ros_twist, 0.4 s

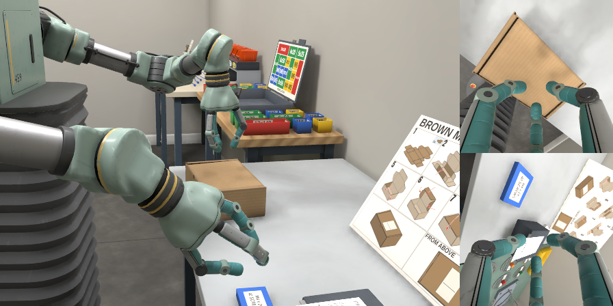R 540 -424 147, 72 20 -66, 67 3 74, 37, tips 0 -26 146, 23 13 146, -23 13 146. L 532 120 157, 10 -1 -99, 99 -9 10, 35, tips 0 25 147, 22 -13 146, -22 -13 147. Base. Camera 468 -1015 478, 7 95 -29, 100 -7 2

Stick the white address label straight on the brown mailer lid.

right_twist: {linear: {x: -0.002, y: -0.052, z: -0.036}, angular: {x: 0.03, y: -0.27, z: 0.06}}
right_gripper: {position: 0.037}
right_thumb: {thumb_x: 0.000, thumb_y: 0.000, thumb_z: 0.000}
right_index: {index_x: 0.000, index_y: 0.000, index_z: 0.000}
right_middle: {middle_x: 0.000, middle_y: 0.000, middle_z: 0.000}
left_twist: {linear: {x: 0.000, y: 0.000, z: 0.000}, angular: {x: 0.00, y: 0.00, z: 0.00}}
left_gripper: {position: 0.032}
left_thumb: {thumb_x: 0.000, thumb_y: -0.001, thumb_z: 0.000}
left_index: {index_x: -0.006, index_y: 0.004, index_z: 0.000}
left_middle: {middle_x: 0.002, middle_y: 0.002, middle_z: 0.000}
cmd_vel: {linear: {x: 0.000, y: 0.000}, angular: {z: 0.000}}
